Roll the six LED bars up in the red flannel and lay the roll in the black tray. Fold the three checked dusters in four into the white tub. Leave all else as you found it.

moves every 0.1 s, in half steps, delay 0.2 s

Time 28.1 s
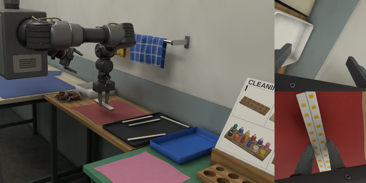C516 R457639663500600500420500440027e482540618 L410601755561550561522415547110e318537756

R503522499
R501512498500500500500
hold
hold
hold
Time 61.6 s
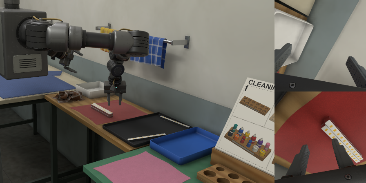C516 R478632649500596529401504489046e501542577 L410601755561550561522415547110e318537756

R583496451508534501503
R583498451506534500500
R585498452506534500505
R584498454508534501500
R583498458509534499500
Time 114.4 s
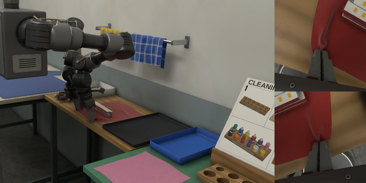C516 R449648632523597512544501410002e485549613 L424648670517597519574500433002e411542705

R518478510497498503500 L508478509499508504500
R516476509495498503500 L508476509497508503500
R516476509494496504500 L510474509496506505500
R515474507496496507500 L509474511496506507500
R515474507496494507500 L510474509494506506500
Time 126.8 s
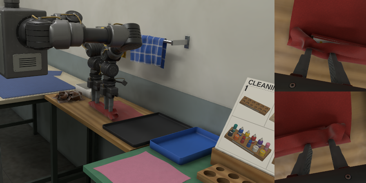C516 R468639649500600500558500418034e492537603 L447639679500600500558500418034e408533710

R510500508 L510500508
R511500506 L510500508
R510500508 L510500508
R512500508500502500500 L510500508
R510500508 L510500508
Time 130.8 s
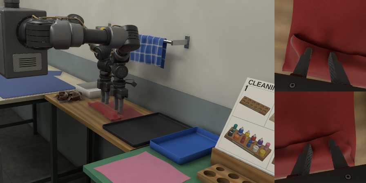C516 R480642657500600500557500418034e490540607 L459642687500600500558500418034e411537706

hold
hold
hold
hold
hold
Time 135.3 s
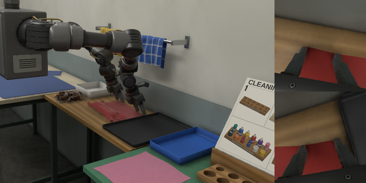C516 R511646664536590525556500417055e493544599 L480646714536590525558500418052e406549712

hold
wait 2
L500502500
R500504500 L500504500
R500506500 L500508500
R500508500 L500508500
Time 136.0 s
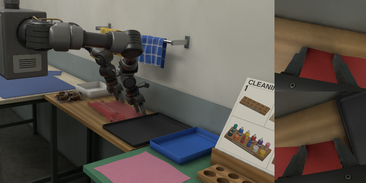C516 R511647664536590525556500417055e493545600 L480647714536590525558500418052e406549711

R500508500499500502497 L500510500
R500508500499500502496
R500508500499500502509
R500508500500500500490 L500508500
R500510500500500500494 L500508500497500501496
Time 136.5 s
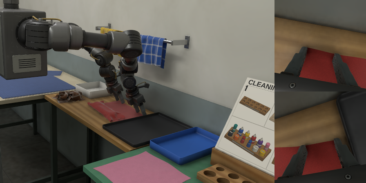C516 R511647664536590525556500417051e493545600 L480647713536590526558500418052e406550711

L501508498
R497508501499500502490 L503508497499498502490
R497508503 L504508495
R496508505497500501490 L504508495499500502493
R496510505497500501495 L504508495
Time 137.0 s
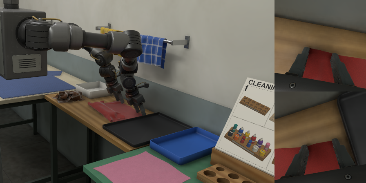C516 R511647665537590525556500417046e493545600 L480647713536590526558500419042e407550710

R496508505499500502492 L503508497498500499495
R496508505 L504508495
R499510504500500500494 L504508495500500500493
R496508505 L504508493
R496508505499500502493 L504508495499500502494
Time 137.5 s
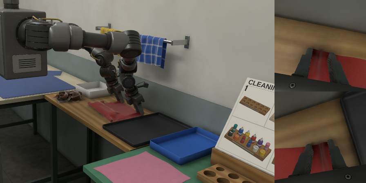C516 R510647666536590525556500417025e492546601 L481647712536590525558499419025e407550710

R496510505 L504510495
R496510505497500501494 L504510495499500502494
R496510505 L504508493
R496508505500500500495 L504508495499500502495
R497508503 L504508495
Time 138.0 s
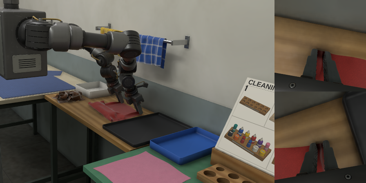C516 R509647667537590524556500417012e492546603 L482647711536590526558500419013e408551708

R496510505499500502495 L504510493498500499495
R496510505 L504510493
R496510505 L504508495
hold
R499508502 L503510497499502502500
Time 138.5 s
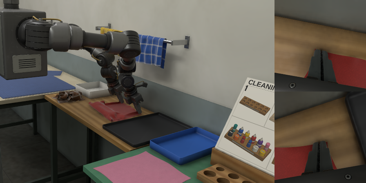C516 R509647668536590524555500417002e491546603 L482647710536590526558500419002e408551708

hold
L501508498
R500510500
hold
hold
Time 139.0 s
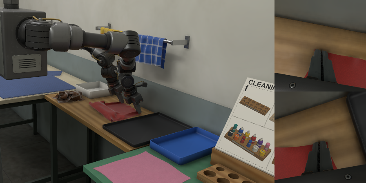C516 R509647668536590524555500417002e491546604 L483647710536590526558500418002e408551707

R496502499500500500500 L497502497
R495494496501500498500 L496494494501502498500
R491484495501500496500 L490482492
R488472492504500495500 L486468491502502494500
R484464491504502495500 L483462488504504495500
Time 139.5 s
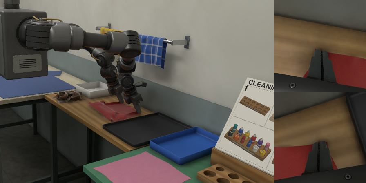C516 R508646668537589525556500417002e492545603 L482646709537589525557500418002e408549709

R485464489504502495500 L481464487504504495500
R482468490504502495500 L483466488504504495500
R483468488502500492500 L483468488504502495500
R481468487502500492500 L481468487504502495500
R479468487504500493500 L477468486504502495500
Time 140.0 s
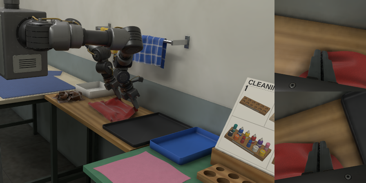C516 R504638665542587527555500416002e493540600 L478638706542587527555500416002e405542715

R479468487504500495500 L477468486504500493500
R478470484504500495500 L477470486504500493500
R476472484504500493500 L477472486504500495500
R475474486504500493500e496476507 L478472484504500495500
R475474486504500493500e496478511 L474474483504500495500
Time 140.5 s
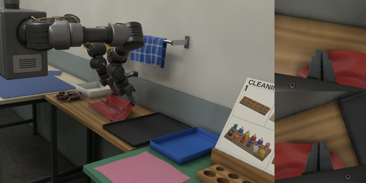C516 R499631662546583530555500416002e494535599 L472630703546583530554500416002e403537718

R473476485504500495500 L472476482504500493500
R473476481502500494500 L472476482504500493500
R470476482502500494500 L473478481504500495500
R470478482502500494500 L473480481503500497500e504482493
R468482481504502495500 L471482480503500497500e508482490
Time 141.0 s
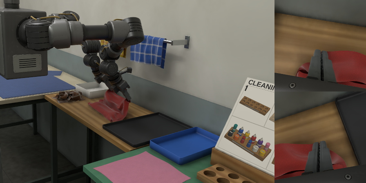C516 R492624658550580533555500417002e493530601 L466624699551580532554499416002e402533719

R469484479504502495500 L469484479504500495500e511484487
R469488479504500495500 L467488479504500495500
R466494481502500494500e473488544 L468494477504500495500
R466498481502500494500e463476555 L469498477
R466502481e450472570 L468500477501498496500
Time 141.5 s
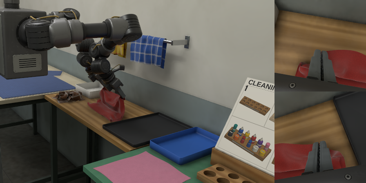C516 R485621653553577535555500416002e489528607 L459621694554577534554500416002e404529716

R468502481501500496500e446472569 L467502479503498497500
R472502482e452480558 L472502482503500497500
R481500487501500498500e463488543 L483502488e514492475
Re477494524 L492502493e509490484
R497502497
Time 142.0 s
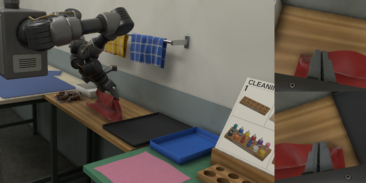C516 R478621649556575537555500416002e479522621 L452621689556575536554500416002e407529711

hold
hold
hold
hold
hold
R495500496 L494500498
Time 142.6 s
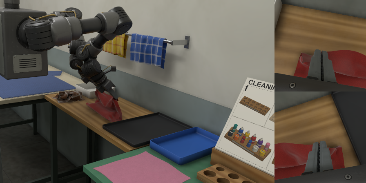C516 R477621649556575536555500416002e478522622 L452621689556575536554500416002e408528710

R490502492499498502500 L487502494499502502500
R483502488497496501500 L480504489499506502500
R480504485497494503500 L477504486497506503500
R476506484497492503500 L475506486497508503500
R478508484497492503500 L475508488499508504500
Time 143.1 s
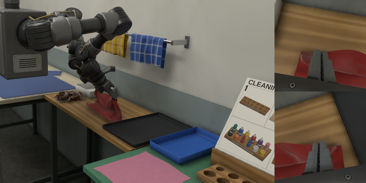C516 R475622647554575537556500417002e477523623 L449622687556576534552500415002e408529710

R478508484497492503500e487500513 L475510488499508504500
R478510484497494503500e490496511 L477510486498506506500
R479510487497494503500e484498516 L477510486496506505500
R479512487496494505500e485498514 L479512487499506504500
R480514485497494503500 L478514489499506504500
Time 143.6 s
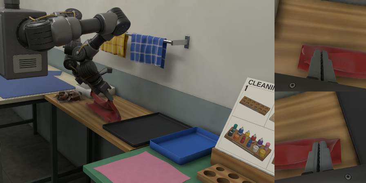C516 R470624643550578538561500421002e475523626 L444624684555578530547500412002e407530711

R479514487499494504500 L479516487499506504500
R482518486499494504500 L481518487497506503500
R481520487497496503500 L481520487497506503500
R483520488497496503500 L482520490499504504500
R483522488497496503500 L482522490499504504500
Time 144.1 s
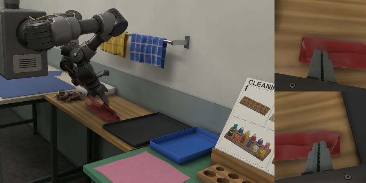C516 R465628640546580539565500424002e472526628 L439627681554580525543500410002e407534712

R485524489497494501500 L484524491499504502500
R487524489499494502500 L486524491499506502500
R488524492499496502500 L488524492
R490524492499496502500 L489524494499504502500
R489524494 L489524494
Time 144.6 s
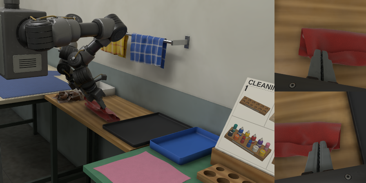C516 R462633638543582539568500427002e472533629 L435633679553582523539500408002e407539712

R491526495500496500500 L489526494500504500500
R491528495 L491526495e498524499
R493528496500498500500 L493528496500504500500e496522505
R495522496500498500500 L497522497
R499516497 L499516497
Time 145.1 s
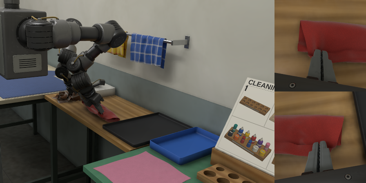C516 R459639636541582540570500428002e471540630 L433639678554582521537500407002e406545712

hold
hold
hold
hold
hold
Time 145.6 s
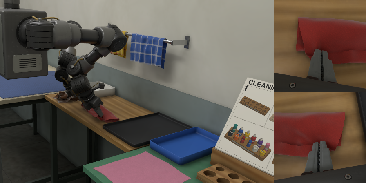C516 R459642636541582540570500429002e472543629 L432642677554582521536500407002e406547713

hold
hold
hold
R498504499 L498504499
R496508499 L496508499
R494512498 L496514499
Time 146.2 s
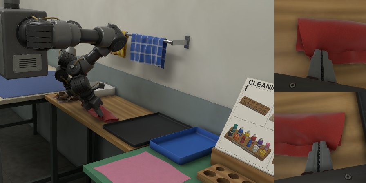C516 R459642636541582540570500429002e472543629 L432642677554582521536500407002e406547713

R495514496 L496516499
R497514497500498500500 L496514499
R496510499 L497510497
R498506499 L499506497500502500500
hold
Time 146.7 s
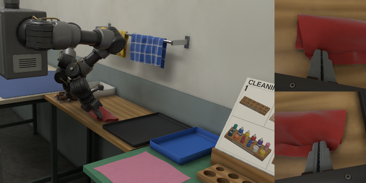C516 R458645636541582541571500429002e472546629 L431645677554582521536500407002e405550713

hold
hold
hold
R501500498500500500511 L500498500500500500511
hold
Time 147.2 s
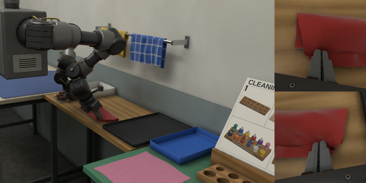C516 R458646636541582541571500429002e472547629 L431646677554582520535500406002e405550713

hold
hold
hold
hold
R500500500500500500513 L500500500500500500513
hold
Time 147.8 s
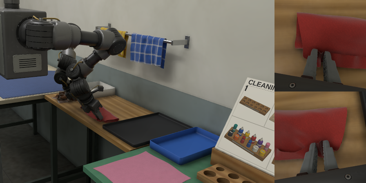C516 R458646635541582541571500429013e472547629 L431645677554582520535500406013e405550713

hold
hold
hold
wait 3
R495490496500500500503e494502506 L495492496500500500503
R492480491500500500510e484500516 L489482494500500500510
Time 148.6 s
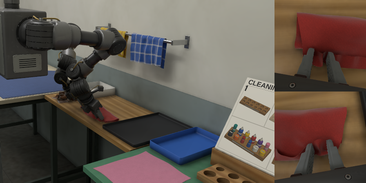C516 R458646635541582541571500429026e472547629 L431645677554582520535500406026e405550713

R489470490e476496524 L485472493
R490466491499504502507e477480526 L484466497499496502505
R493468496499514508500e492458512 L487464502494488504500
R497472501498524512506e511438497 L489466509491482508504e511450493
R501474509497530516500e530432474 L489468515489476509500e501448504
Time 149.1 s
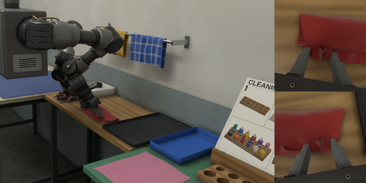C516 R456639633540583539569501427041e468543632 L428639676552583520538499407041e408545709

R499474515498530518505e539438464 L487468519489474509505e493452515
R501474517498530520500 L484470522487474508500e482456528
R500476521498530520506 L483470526488476511505
R500478525498532520500 L482472530488476511500
R500478527498532518505 L481472532486476510504
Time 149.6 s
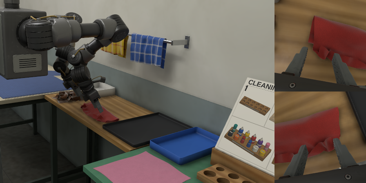C516 R456633637536589528548508412058e476529625 L425632681542588522556494417055e406533714

R500480527498532518500 L481474534487474508500
R499482529498530520505 L481474534487474508505
R501484528498530520500 L481476534488474511500
R501488528498530520506 L483478532488476511504
R500492525498532518500 L483480532488476511500
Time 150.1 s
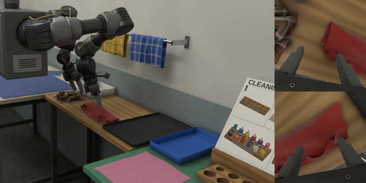C516 R456629643527595518522512403068e481522618 L420625689530593520573491432064e397525725

R500494525498532518503 L484480530487476508504
R501496523497532516500 L484480530488476505500
R501498523498532514503 L486482529487476502500
R500500521499534510500 L487484527486476498500
R500500519501536509504 L488482530485476495505
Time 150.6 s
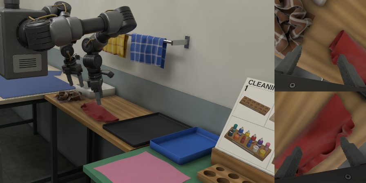C516 R457627650517598509490511401080e483521615 L416620697521597514586488451072e386520734

R498500518499536508500e496502507 L488484530485478493500
R500500519499536508500e496504507 L490484530485478493500
R500500521499534508500e496506507 L491484529485478493500
R500502519499534508506e496510507 L493484529485478493504
R500502519499536508500 L493486529485478493500
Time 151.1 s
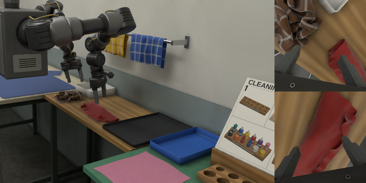C516 R457627654512599505464509407084e483522616 L414617703524597508593480468077e371520744

R500502519499536508503 L493486529485478493503
R500502519499536508500 L493488529485478493500
R500504519500534506503 L495488530486478491503
R500504519500534506500 L496488530486478491500
R500506519499534508503 L496490530485478493500
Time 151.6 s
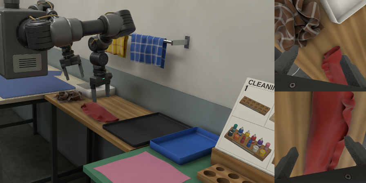C516 R457628659507600502438506422096e482525617 L413614710529596501595471489087e355521751

R500506519499536508500 L496490530485478493500
R501508517499534508500 L496492530487478494503e450506511
R500506513500528506500 L496494524489482494500e458500507
R499504508499520504500 L499496516493488496500e473500504
R501502504499510502500 L500498506496494499500
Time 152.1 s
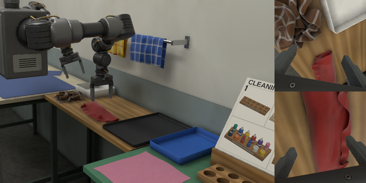C516 R457629663501600500419500442099e483529617 L412611717535594496594466509090e342522754

L499498502498498499500
L500500500
hold
hold
R496508499
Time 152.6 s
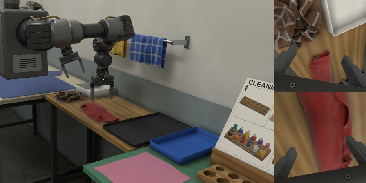C516 R457630664500600500416500446099e482530618 L412611718536593495593465512090e340523754

R495518496500502500494
R491530495
R489536494503502499492e496522505
R489534494
R493524496
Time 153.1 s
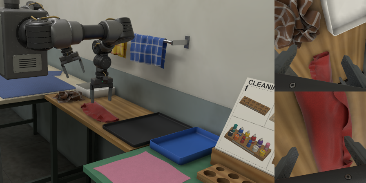C516 R455635663500600500415500447090e482534618 L412611718536593495593465512090e340523754

R497512497
hold
hold
hold
hold
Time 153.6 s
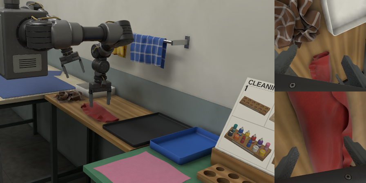C516 R454638662500600501415501447090e482536619 L412611718536593495593465512090e340523754

R500504500
R500508500
R500512500
R500512500
R500514500
R500512500
R500512500
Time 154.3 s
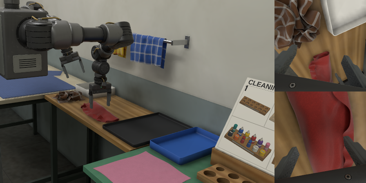C516 R454641662500600501415500447090e482538619 L412611718536593495593465512090e340523754

R500512500
R500512500
R500512500
R500512500
R500512500497502501500
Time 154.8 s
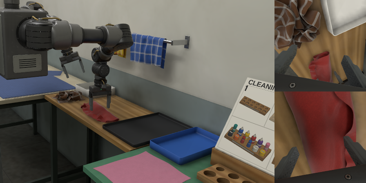C516 R455644663500600501415500447090e481540619 L412611718536593495593465512090e340523754

R500512500
R500512500500500500500
R500512500
R500512500
hold
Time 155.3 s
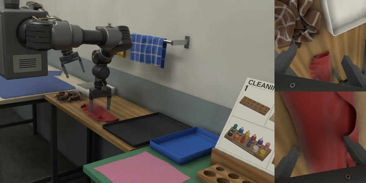C516 R454647663500600500415500447090e481542620 L412611718536593495593465512090e340523754

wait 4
R500500500500500500493
hold
hold
hold
R501500498500500500493
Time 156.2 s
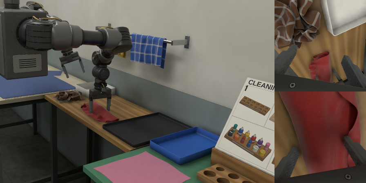C516 R455648663500600500415500447083e481543620 L412611718536593495593465512090e340523754

hold
R501500498500500500493
hold
R498500499500500500493
hold
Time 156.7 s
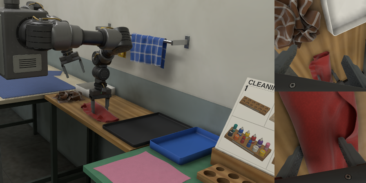C516 R455648663500600500415500447069e481543620 L412611718536593495593465512090e340523754

R500500500500500500496
R500498500
R500498500500500500497
hold
R500500500
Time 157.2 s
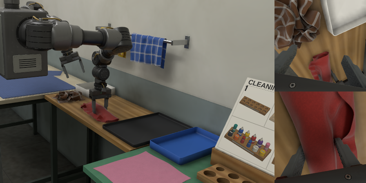C516 R454648663500600500415500447055e481543620 L412611718536593495593465512090e340523754

R500500500500500500493
hold
R500500500500500500493
hold
hold
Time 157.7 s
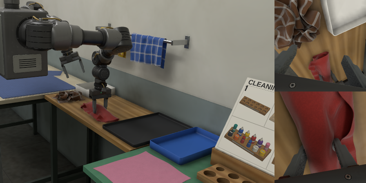C516 R455647663500600500415500447051e481543620 L412611718536593495593465512090e340523754

hold
hold
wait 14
R500492500
R501484498
R503472499
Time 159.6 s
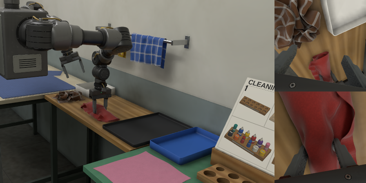C516 R455647663500600500415500447051e481543620 L412611718536593495593465512090e340523754

R503464499
R503458499e505466497
R503456497e506462496
R503456497e506462494
R503456499
